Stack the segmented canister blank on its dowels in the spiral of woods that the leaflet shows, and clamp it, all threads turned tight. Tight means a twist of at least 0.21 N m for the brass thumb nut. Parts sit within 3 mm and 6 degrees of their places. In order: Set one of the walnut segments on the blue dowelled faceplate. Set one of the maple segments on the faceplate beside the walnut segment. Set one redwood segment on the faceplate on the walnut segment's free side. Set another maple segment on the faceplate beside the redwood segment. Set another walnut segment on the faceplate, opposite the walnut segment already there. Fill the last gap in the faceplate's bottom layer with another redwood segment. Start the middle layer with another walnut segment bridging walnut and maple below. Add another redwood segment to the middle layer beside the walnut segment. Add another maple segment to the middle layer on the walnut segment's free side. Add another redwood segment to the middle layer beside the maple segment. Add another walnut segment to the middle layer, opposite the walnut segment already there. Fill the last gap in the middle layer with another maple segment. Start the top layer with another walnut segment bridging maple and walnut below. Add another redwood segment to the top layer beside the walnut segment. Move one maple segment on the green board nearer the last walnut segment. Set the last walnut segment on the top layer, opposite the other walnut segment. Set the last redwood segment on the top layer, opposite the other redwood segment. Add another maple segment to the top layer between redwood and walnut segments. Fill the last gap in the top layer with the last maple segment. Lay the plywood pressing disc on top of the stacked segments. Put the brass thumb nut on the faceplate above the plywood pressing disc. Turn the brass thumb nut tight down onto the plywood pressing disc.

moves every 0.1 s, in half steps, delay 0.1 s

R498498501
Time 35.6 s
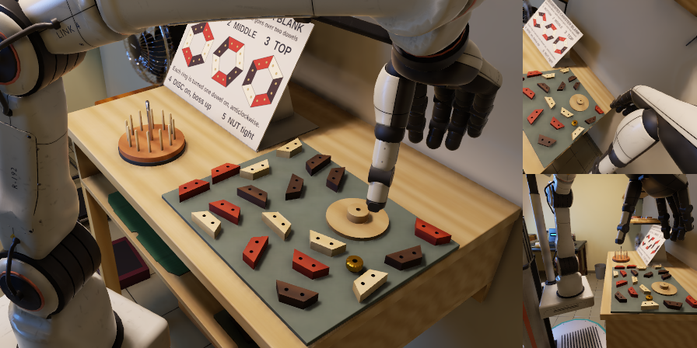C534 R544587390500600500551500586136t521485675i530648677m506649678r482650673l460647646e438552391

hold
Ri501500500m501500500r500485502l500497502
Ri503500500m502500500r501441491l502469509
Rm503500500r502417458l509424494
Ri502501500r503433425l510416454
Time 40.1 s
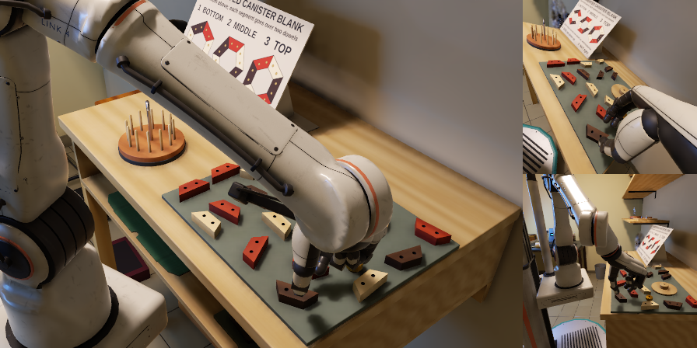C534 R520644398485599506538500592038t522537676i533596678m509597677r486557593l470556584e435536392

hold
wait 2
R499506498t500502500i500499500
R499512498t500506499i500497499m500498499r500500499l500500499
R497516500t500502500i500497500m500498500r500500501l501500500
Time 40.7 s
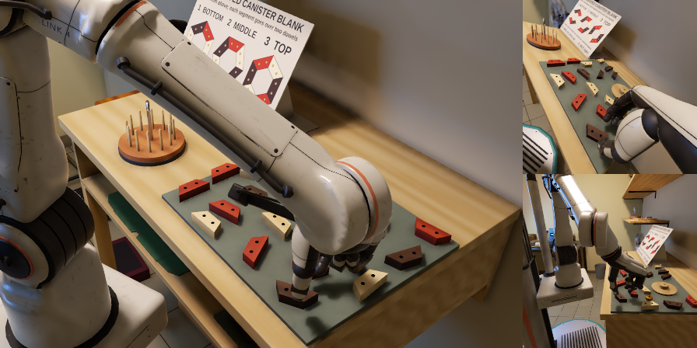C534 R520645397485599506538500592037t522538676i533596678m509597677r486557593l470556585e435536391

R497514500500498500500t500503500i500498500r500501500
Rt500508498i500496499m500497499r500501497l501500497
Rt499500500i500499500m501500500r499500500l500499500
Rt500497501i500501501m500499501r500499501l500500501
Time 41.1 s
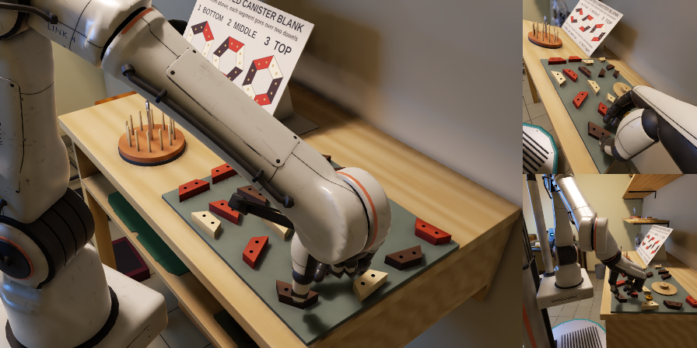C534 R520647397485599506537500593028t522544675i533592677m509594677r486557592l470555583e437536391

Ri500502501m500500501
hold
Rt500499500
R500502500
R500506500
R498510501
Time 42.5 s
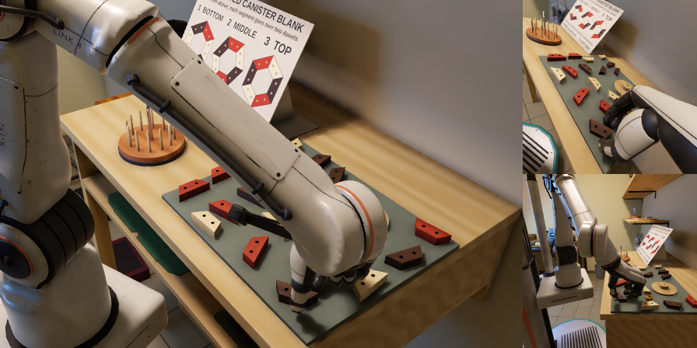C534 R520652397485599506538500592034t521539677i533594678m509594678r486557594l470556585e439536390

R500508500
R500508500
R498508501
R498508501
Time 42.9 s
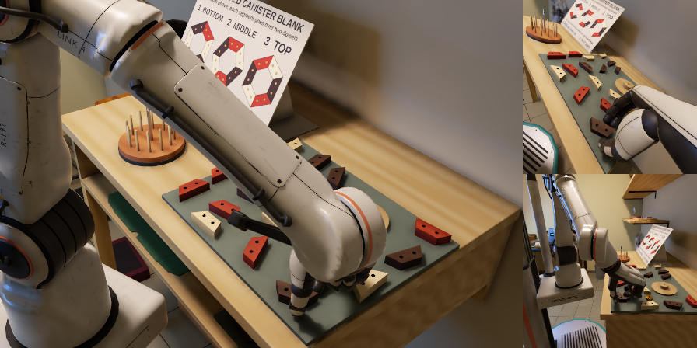C534 R520654397485599506538500592034t521539677i533594678m509594678r486557594l470556585e440536390

R500498500
hold
Rm500501501
R498500501
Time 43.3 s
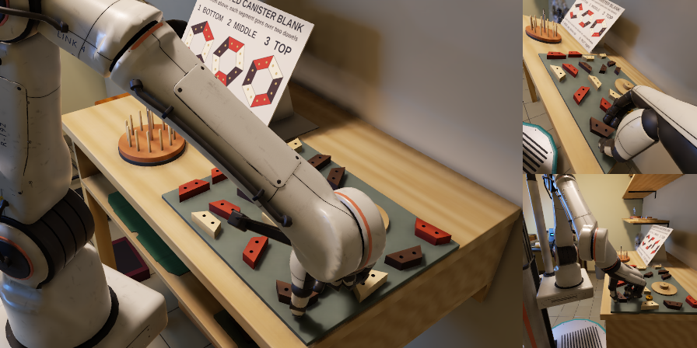C534 R520654397485599506538500592034t521539677i533594678m509594678r486557594l470556585e440536390

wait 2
R497500500
R494498500t500503500i500496500m500497500
Rt500506500i500494500m500495500
Ri500494500m500494500
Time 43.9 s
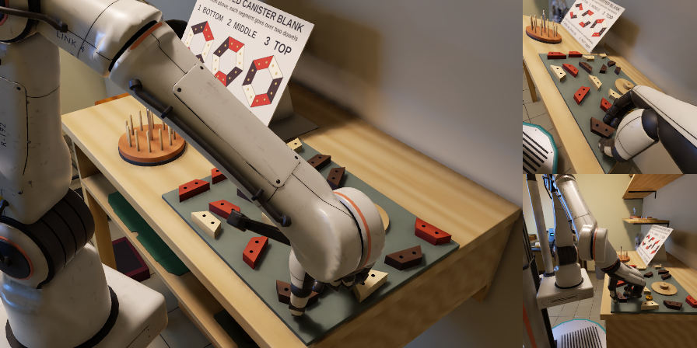C534 R519653397485599506538500592033t521539677i533593678m509594678r486557594l470556585e439536390

R500500500t500505500i500496500m500495500
Rt500503499i500497499m500498499l500500499
Rt501509497i499495498m500497498r500501497l500501497
Rt501512496i499494498m500495497r500500496l501501496
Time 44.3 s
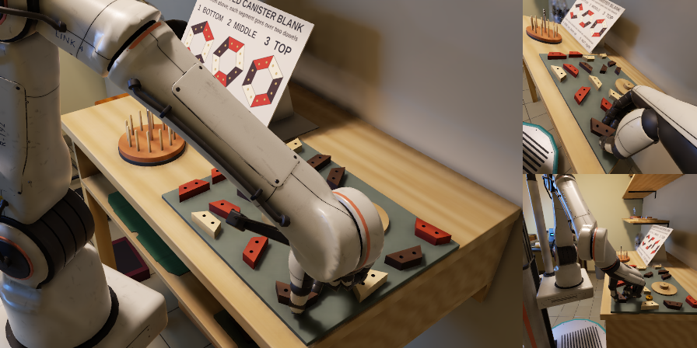C534 R519654397485599506538500592023t521544677i534588678m509588678r486557593l470556584e439536390

Rr500500496l501501496
Rt501513497i499493498r500500496l501501496
Rr500500496l501501497
Rm499494498r500501496l500501497
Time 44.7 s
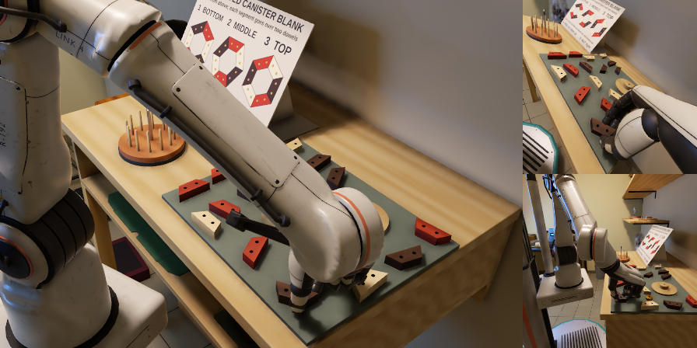C534 R519654397485599506538500592021t522545676i534588678m509588677r486557588l470557579e439536390

R498494501r500501496l500501497
R498470504
R496444511r499501496l500501497
R485438537500498500500
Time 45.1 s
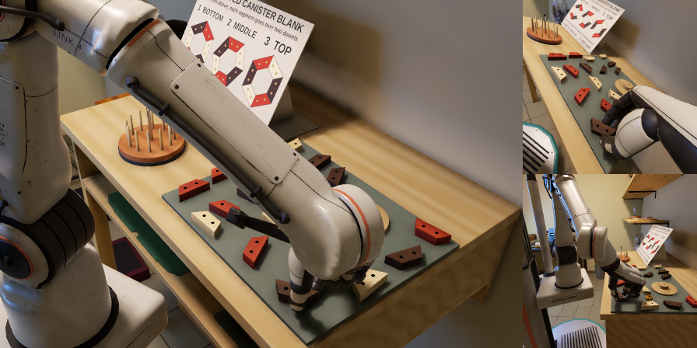C534 R519649397485599506538500592021t521545676i533588678m508588677r486558583l470558575e435536391

R473446566501496502500
R463462585500496503500t501512497m500495498r500502498l500500498
R459474596501496502500
R456482599501496502500
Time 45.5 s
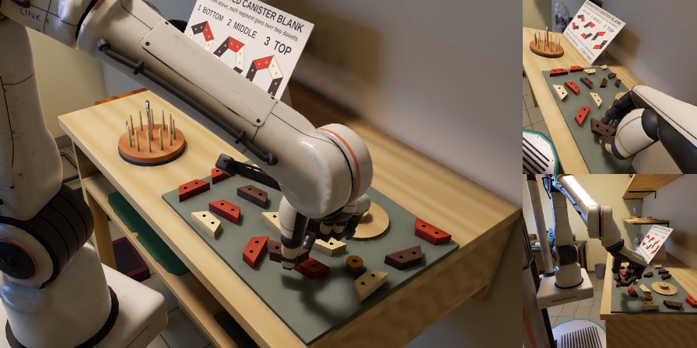C534 R513639412484599505536501593021t521545676i533587678m509588677r486559580l469559573e422535396

R456484599503496500500
R458484598503496500500
R455484597503496500500
R454482596503496500500
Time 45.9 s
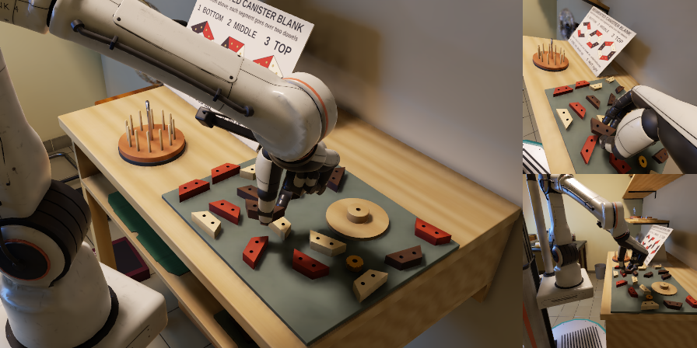C534 R505636431484599504533501594021t521545676i533587678m509588677r486560579l469559572e414536395

R454482596504496499500
R452484594504496499500
R449484594504496502500
R448482596504496502500
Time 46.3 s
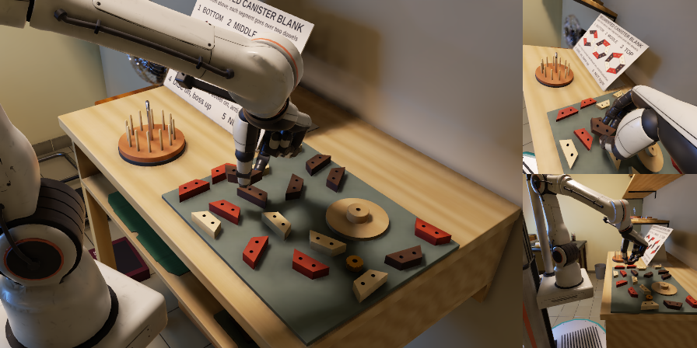C534 R493632454484599504529501596021t521545676i533587678m509588677r486560579l469559572e406537389

R448482593503496500500
R445482590504496499500
R444482591506496500500
R443482590506496500500
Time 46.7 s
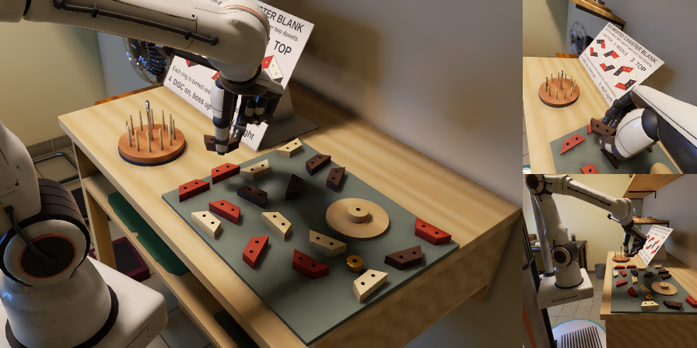C534 R483629472483599503526501597021t521545676i533587678m509588677r486560579l469559572e407537384

R441482588503496500500
R439482588503496500500
R437484586504496502500
R434486586504494502500
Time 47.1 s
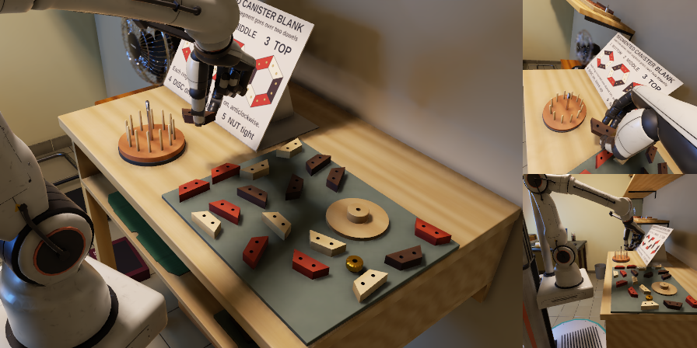C534 R469624494483599503522501597021t521545676i533587678m509588677r486560579l469559572e414536382

R434488586504494502500
R434494586504496502500
R435502583504496502500
R441518572504496502500
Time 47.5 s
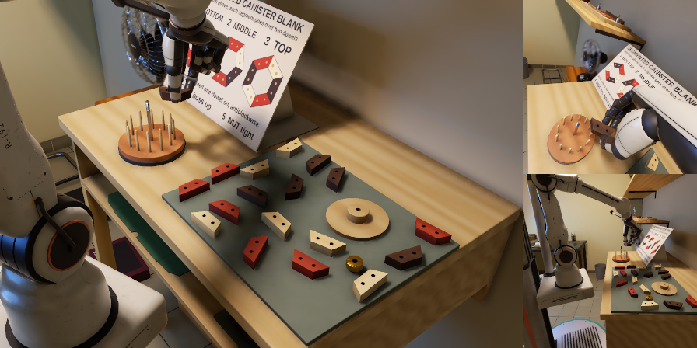C534 R456622510483598502519501598021t521545676i533587678m509588677r486560579l469559572e419535386

R454534556
R472544532
R489544512
R498528501503500500500
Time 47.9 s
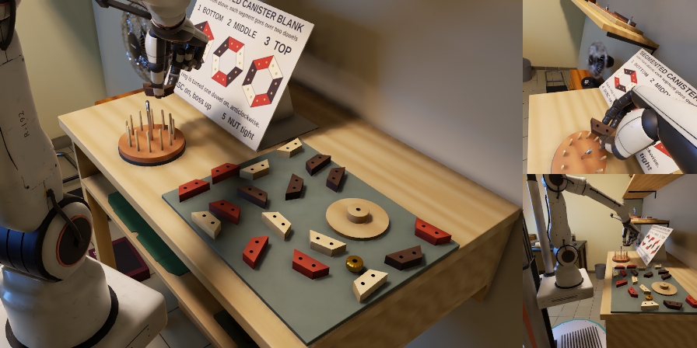C534 R446630523482598503517500599021t521545676i533587678m509588677r486560579l469559572e424535395

R502512499t501511497m500496499r499501500
R503500497503500500500
hold
R502498499
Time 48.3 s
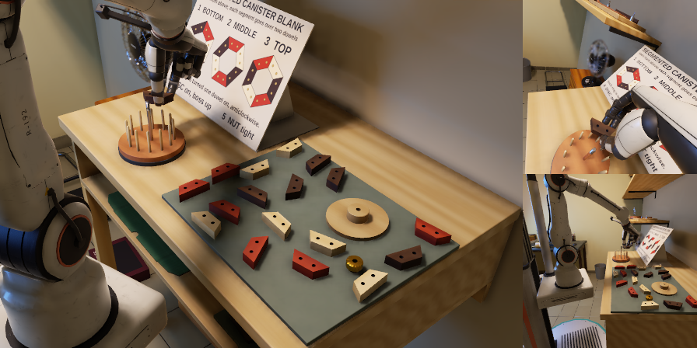C534 R446633523482598504517499599021t521545676i533587678m509588678r485560579l469559572e424535396

hold
Ri499494498
R499502498
R499504498
R499506498
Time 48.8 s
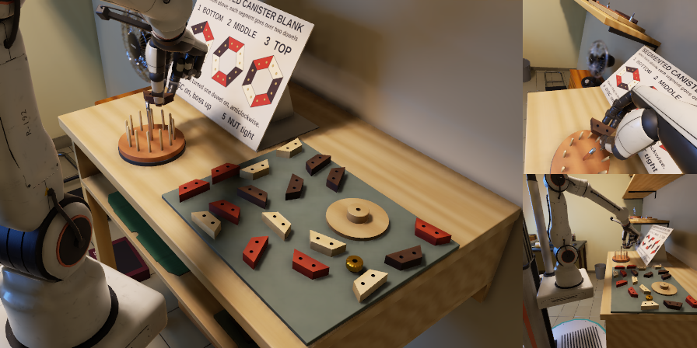C534 R446633523482598504517499599022t521545676i533587678m509588678r485561580l469559572e424535396

R499508498500500497500
R499508498
R499508498
R499508498
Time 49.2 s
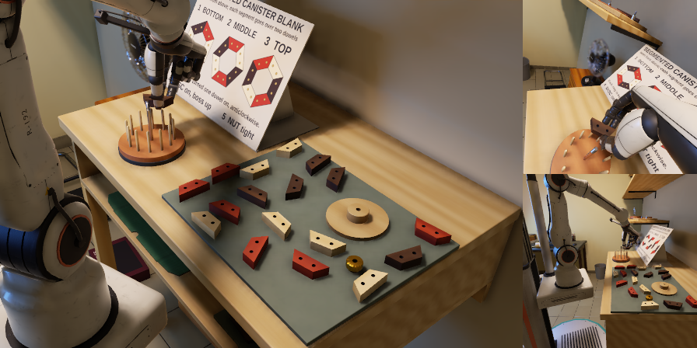C534 R445635523483599504517499599022t521545676i533587678m509588678r485561580l469559572e425535396

R499508498
R499506498
R499508498
R502508499
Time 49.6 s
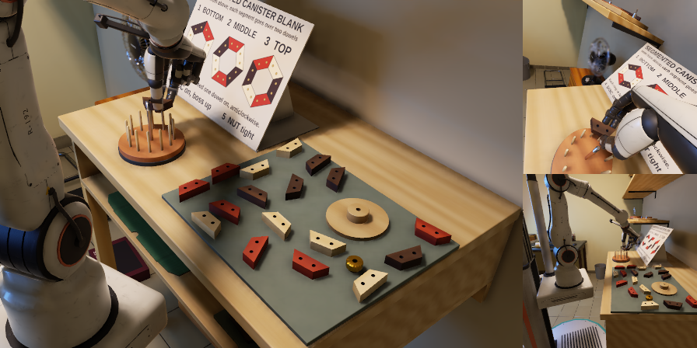C534 R445637523483599504517499599022t521545676i533587678m509588678r485561580l469559572e425535397

R502510499
R502510499
R502510499
R502510499
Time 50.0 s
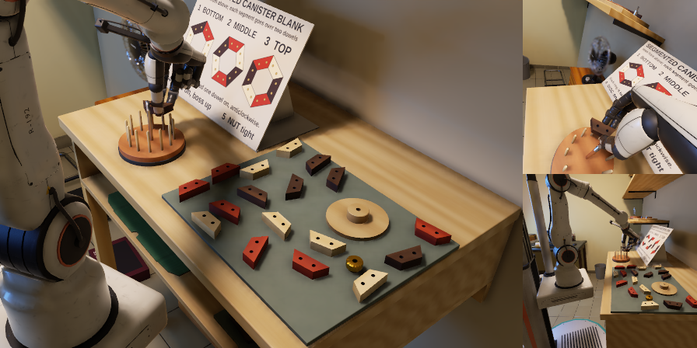C534 R445639523483598504517499599021t521545676i533587678m509588678r485561580l469559572e425535398

R502510499
R500510500
R500508500
R502508499
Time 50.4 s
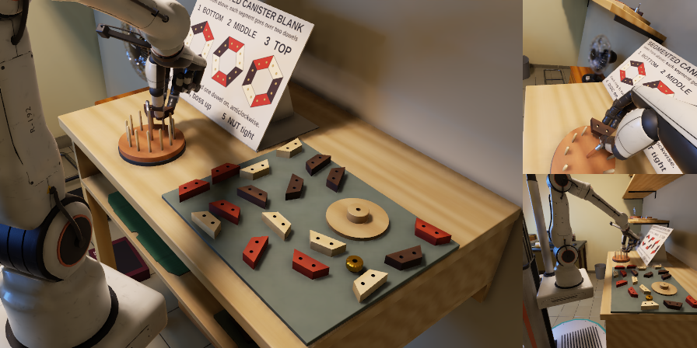C534 R445642523483598504517499599021t521545676i533587678m509588678r485561580l469559572e425535399

R502510499
R502510499
R502510499
R502510499
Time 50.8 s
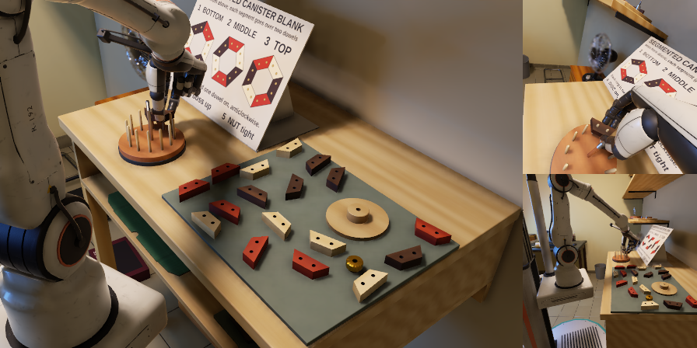C534 R445644523483598504517499599021t521545676i533587678m509588678r485561580l469559572e426535400

R502510499
R500510500
R500510500
R502508499
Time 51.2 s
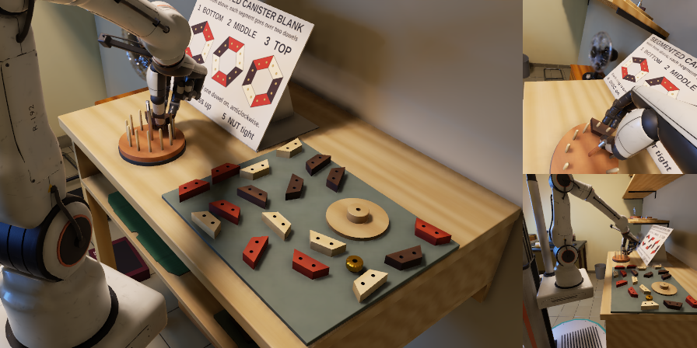C534 R445646523483598504517499599021t521545676i533587678m509588678r485561580l469559572e426535401

R502508499
R500510497
R500510497
R502510499
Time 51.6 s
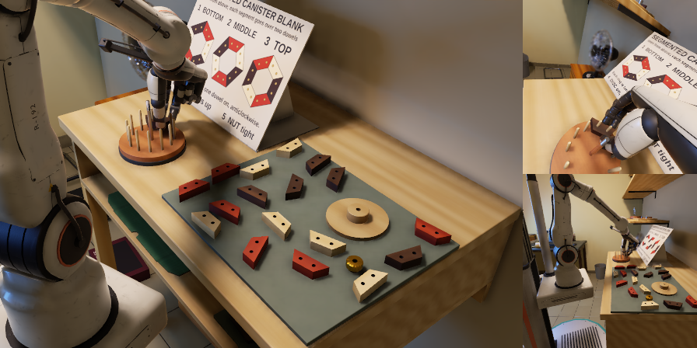C534 R445649523483598504517499599021t521545676i533587678m509588678r485561580l469559572e427535403

R500508500
R500506500
R500502497
hold
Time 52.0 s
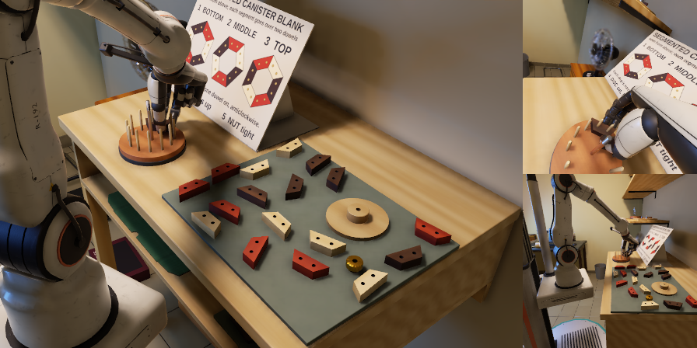C534 R445651523483598504517499599021t521545676i533587678m509588678r485561580l469559572e427535404

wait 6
R500496497t501506498i500497499m500497499
Rt499500500i500499500m500499500
R502496499t500499500i500501500m500501500
R502492499t500499500i500502500m500502500
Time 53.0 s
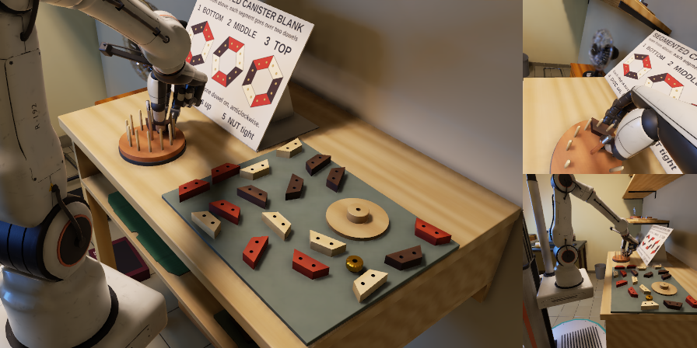C534 R445650523483598504517499599023t521544676i534588678m509589678r485561580l469559572e427535403

R502466499t500498500i500502500m500503500
R502434499t500498500i500503500m500503500
R502408499t500496500i500504500m500504500r500499502l500499502
R505400493r500499505l501498505
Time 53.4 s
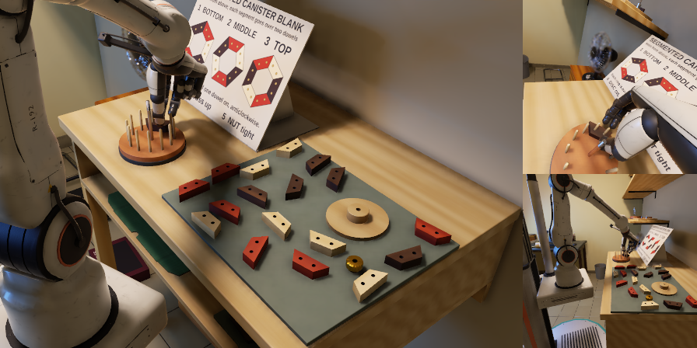C534 R446641523483598504517499599029t521541677i534591678m509592678r485561580l468559572e425535397

R523408475499504498500i500502500r500498505l501497508
R543430452500506500500i500501500r500498509l501499505
R560460432498506501500l501500504
R574486420498508501500r500499507l501501504
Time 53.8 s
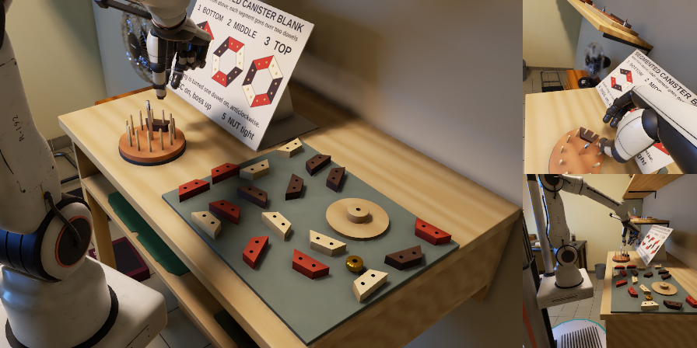C534 R452623516484599506520498598034t521539676i534594678m509594678r486558589l469556579e420535386

R578504416497508500500r500500503l501500502
R577510415497508500500r500500502l500500502
R577516415497508500500l500499502
R575520416497508500500
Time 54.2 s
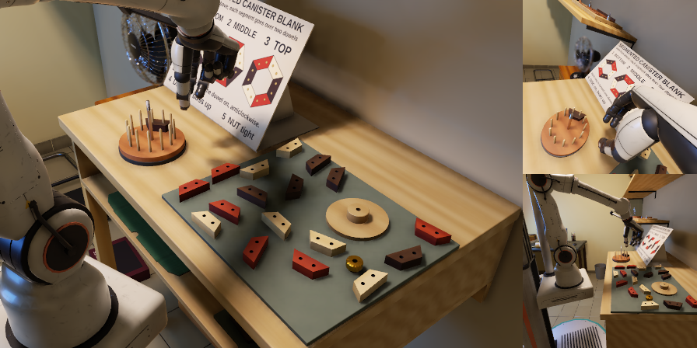C534 R468624498483598507526498596034t521539676i534594678m509594678r486557593l469557583e413537382

R577522417496508498500l501499501
R578522416496510498500
R575522416497510500500
R575522416497508500500
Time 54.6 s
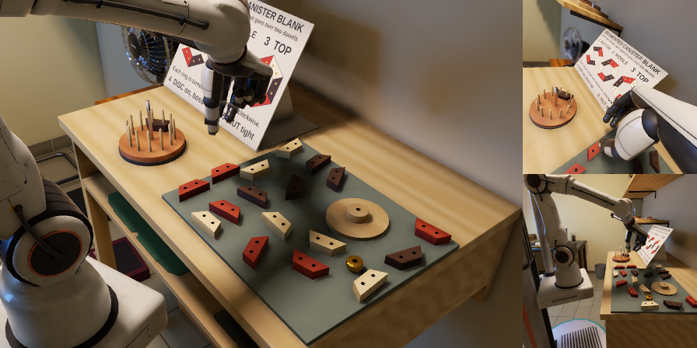C534 R482627483484598507532498595034t521539676i534594678m509594678r486557594l469555584e409537383

R577522417496508498500
R577524417496508498500
R577524417497508500500
R577522417497508500500
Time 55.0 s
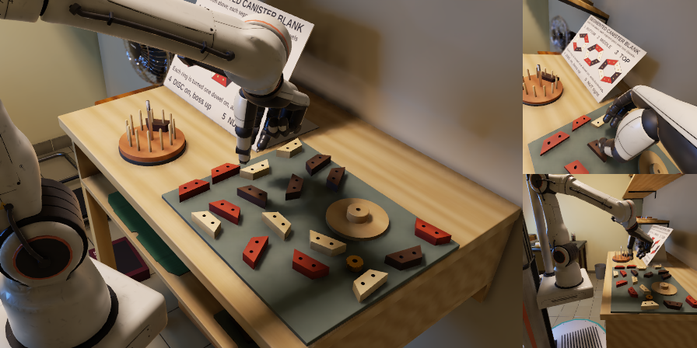C534 R500632462484598508539498592034t521539676i534594678m509594678r486557594l470555584e413536391

R575522416497510500500
R574522417496510498500
R575522419496508498500
R575522419497508500500
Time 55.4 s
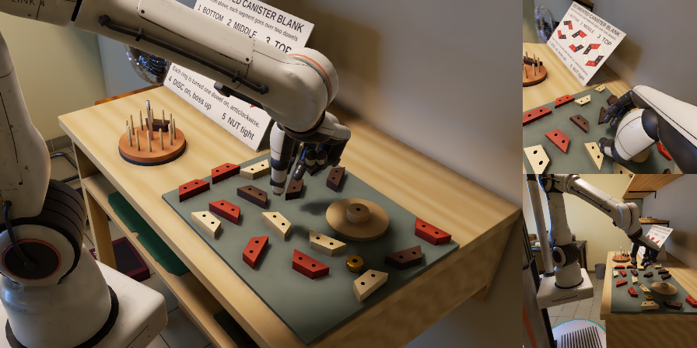C534 R517637444485598509545499589034t521539676i534594678m509594678r486557594l470555584e424535395

R571524423497508500500
R560528432497508500500
R543534452
R526538472497502497500
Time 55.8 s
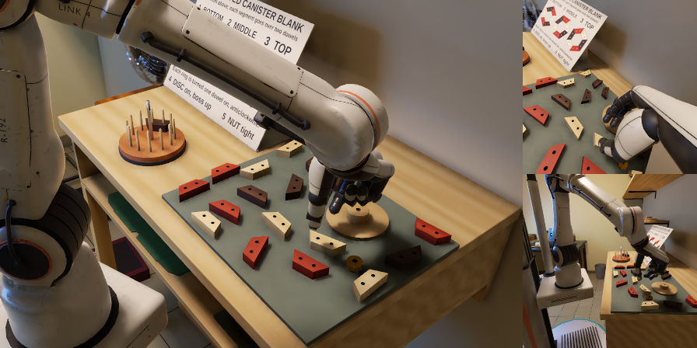C534 R531642429484598509550500587034t521539676i534594678m509594678r486557594l470555584e437536395

R511526488
R502510496
hold
hold
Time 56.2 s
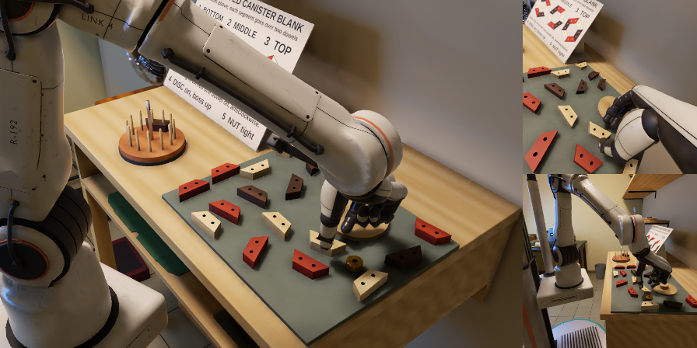C534 R533647426485599509550500586034t521539676i534594678m509594678r486557594l470555584e439536394

hold
hold
R498498501
hold
hold
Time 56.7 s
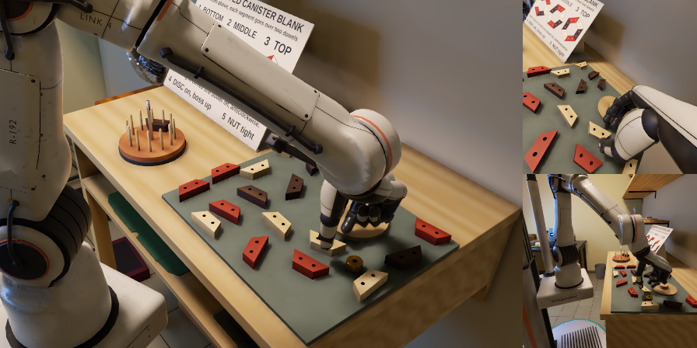C534 R533646427486599508550500586034t521539676i534594678m509594678r486557594l470555584e439536395

R498500501
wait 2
R497506500500502500500
R497516500
R497524500
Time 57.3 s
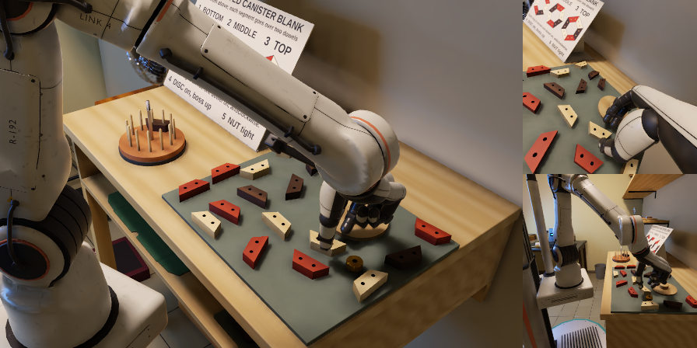C534 R533648427486599508551500586034t521539676i534594678m509594678r486557594l470555584e439536395

R499526498t500502500i500498500m500497500
R499522498t500504500i500495500m500495500
R498516501t500504500m500495500
Rt500504500i500495500m500495500
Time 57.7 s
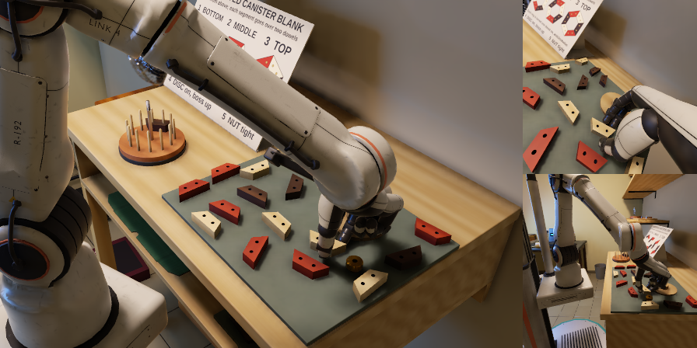C534 R533653426486599509551500586028t521542676i534591678m509591678r486557594l470555584e442537394

Rt500504500
Rt500499500i499500500m500499500
Rt500505498i499498499m500498498r500500499l501500499
R500494500t501511497i499495499m500495498r500500496l501501496
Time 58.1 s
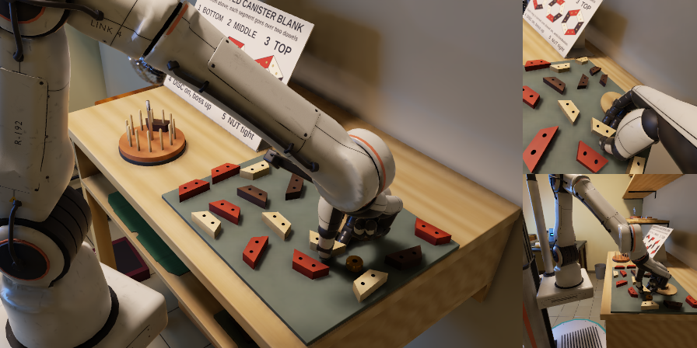C534 R533653427486599508551500586024t521543676i533588678m509588678r486557593l470555584e442537394

R497470503t501514496i500494498m500494497
R491442508500496500500r500500496l501501496
R468434530500486500500t501513497i499493498m499493498r500500496l501501497
R445442553500476500500m499493498r500501496l501501497
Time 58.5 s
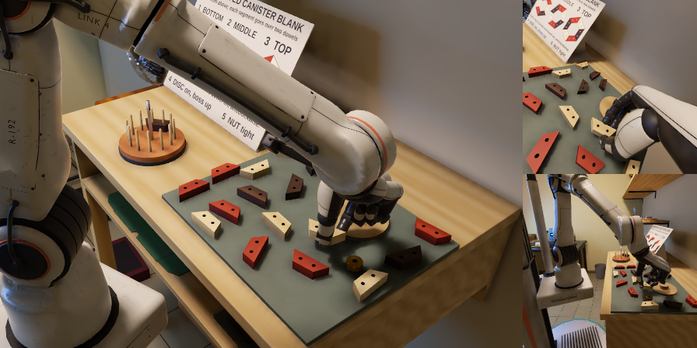C534 R531645428486599508549500587021t522545676i534588678m509587677r486557589l470557579e438536395

R427462569500470503500r500501496l500501497
R420474575500468503500
R417480578501466502500r500501496l500501497
R418482576501466502500
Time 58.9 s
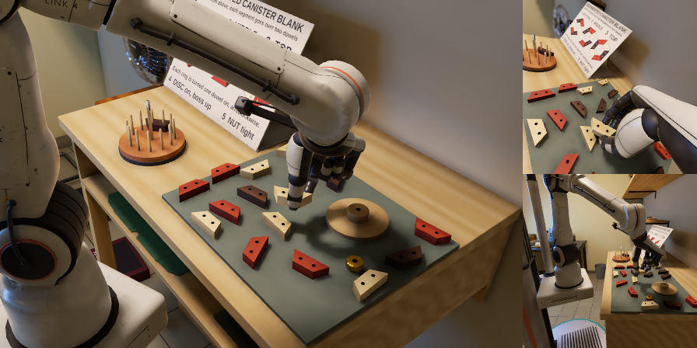C534 R516637443485599504529501596021t522545676i533587678m509587678r486558584l470558576e428535396

R417482578501466504500t501512497i499494498m500494498r500501497l500501497
R419480578503468503500r499502498
R418480579503466503500
R417480578503466503500t501511497r499502498
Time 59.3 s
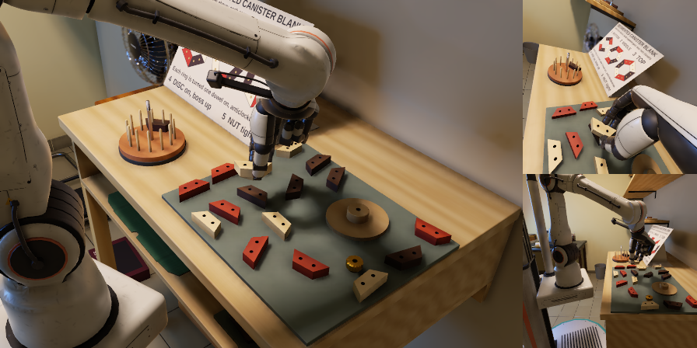C534 R497633461484599499501501600021t522545676i533587678m509587678r486560580l469559573e421535394

R417482578503466503500
R418480576503468503500
R418480576503468503500
R418482576503468503500
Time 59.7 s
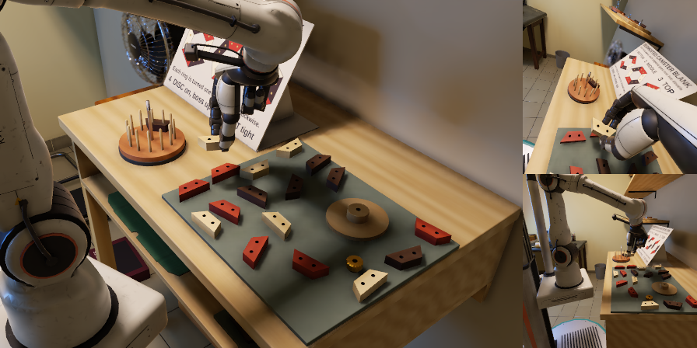C534 R479629478485599495476502597021t522545676i533587678m509587678r485561579l469559572e422535393

R417482578503466503500
R417482578503466503500
R418480576503468503500
R417482575503468503500
